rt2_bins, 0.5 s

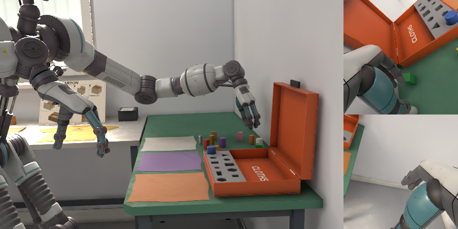R 537 -297 223, 0 0 -100, 100 1 0, 119, tips 21 -14 152, 30 130 154, 6 130 155. L 775 549 119, 16 10 -98, -59 81 -1, 39, tips 22 -28 154, 30 -88 155, 5 -88 155. Camera 1138 -1027 461, -41 89 -18, 91 41 -4

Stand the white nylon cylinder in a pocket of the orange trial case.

0 128 128 128 128 128 128 0 128 128 128 128 128 128 128 128 128 149 150 104 130 125 107 172 128 128 128 128 128 128 128 128 128
